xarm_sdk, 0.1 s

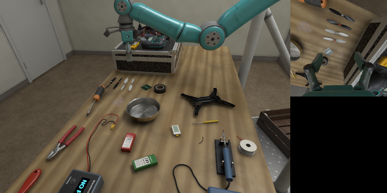R 998 -164 152, 2 -1 -100, 1 -100 1, 88. Camera 978 693 488, -4 -82 -56, -99 10 -7
arm.set_servo_cartesian([998.5, -163.7, 152.3, 179.6, -1.4, 0.8])
arm.set_gripper_position(778)

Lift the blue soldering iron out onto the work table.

arm.set_servo_cartesian([981.9, -127.5, 149.9, 178.6, -5.9, 3.9])
arm.set_gripper_position(425)
